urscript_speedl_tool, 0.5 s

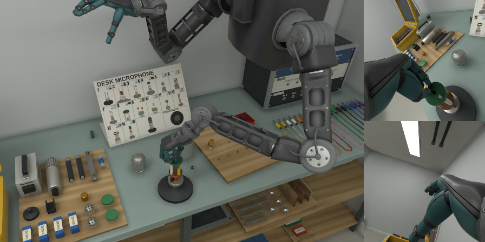R -251 380 926, -57 57 -59, -59 -79 -19, 96, tips 15 -12 123, 21 106 124, 4 106 125, -13 107 122. L -20 826 826, 0 100 -1, 99 0 15, 3, tips 16 -36 124, 24 -55 126, 7 -54 124, -10 -41 59. Base. Camera 1009, 1 62 78, 100 -2 0

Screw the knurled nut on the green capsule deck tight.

speedl(in_tool([0.000, 0.000, 0.000, 0.00, 0.00, 0.00]), a=5) # right
rq_move(0) # right
set_thumb([0.000, 0.000, 0.000]) # right
set_index([0.000, 0.000, 0.000]) # right
set_middle([0.000, 0.000, 0.000]) # right
set_ring([0.000, 0.000, 0.000]) # right
speedl(in_tool([0.001, -0.002, 0.000, -0.01, 0.00, 1.76]), a=5) # left
rq_move(255) # left
set_thumb([0.000, -0.004, 0.000]) # left
set_index([-0.002, 0.002, -0.001]) # left
set_middle([0.000, 0.000, 0.000]) # left
set_ring([0.000, -0.002, -0.003]) # left
set_base([0.000, 0.000, 0.000])
